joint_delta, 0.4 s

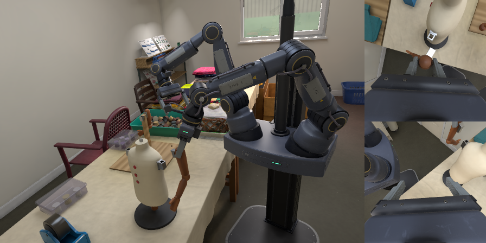R joints 111 -2 53 103 25 90 47, 281 -384 406, 23 65 -73, 94 -34 0, 110. L joints -39 51 3 69 -17 52 164, 523 -172 365, 25 -30 -92, -88 -46 -9, 37. Torso joints 584. Base. Camera 1060 342 816, -68 -61 -41, -63 77 -11

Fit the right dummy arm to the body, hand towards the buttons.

R500499500500501501499500 L492549496441503507501490 B500500500
